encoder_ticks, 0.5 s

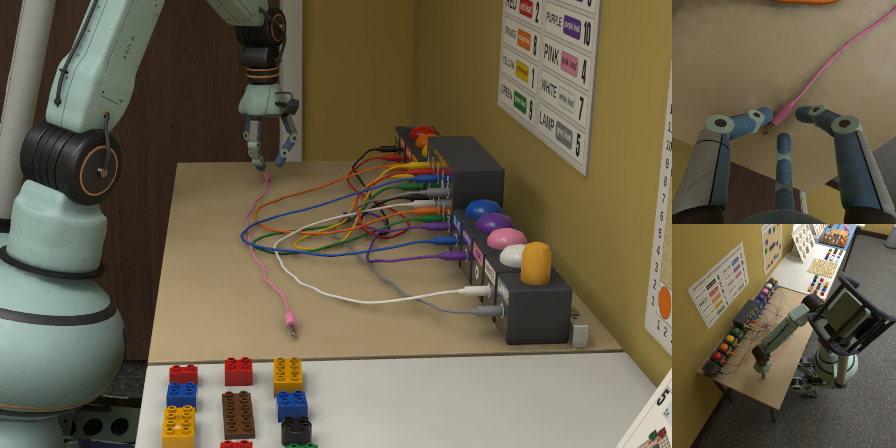R joints -32 7 108 -12 53 -126, 396 212 780, 3 -3 -100, -96 27 -4, 31, tips 0 -23 146, 21 12 147, -20 12 146. Torso joints 26. Base. Camera -372 -1710 1292, 41 86 -29, 90 -43 1
1685,2128,3273,1911,2653,617,31,0,-23,146,21,12,147,-20,12,146,26,0,0,2048

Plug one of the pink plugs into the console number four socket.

1687,2151,3301,1903,2604,659,32,0,-23,146,20,12,147,-21,12,146,26,0,0,2048
